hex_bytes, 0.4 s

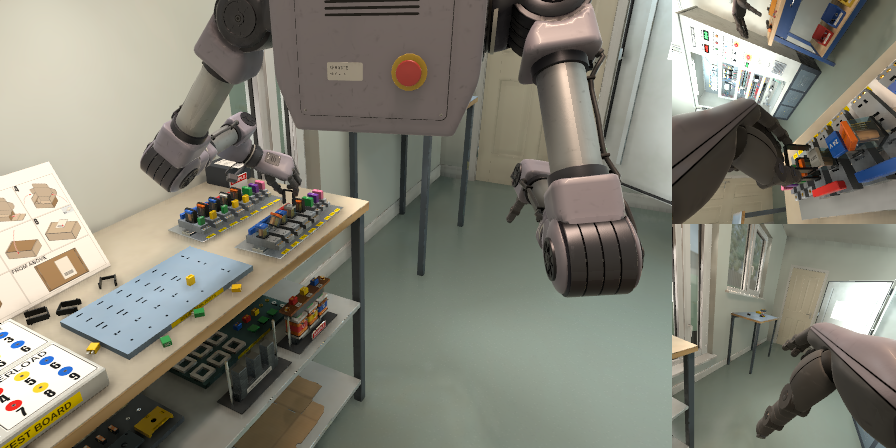R 384 444 1019, -25 81 54, 41 -42 81, 96, tips 15 -12 123, 26 105 124, 5 106 125, -16 106 122, -40 102 103. L -147 535 1323, 24 83 50, -95 9 30, 21, tips 14 -17 126, 22 -63 127, 5 -43 115, -11 -40 67, -27 -38 60. Base. Camera 655, -1 44 90, 100 3 0

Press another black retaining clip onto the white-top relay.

8008008008008008000008008008008008008008008008008008008008008008008457FE85B800800800EF3800800800800800800800800800800800800800800800800800800
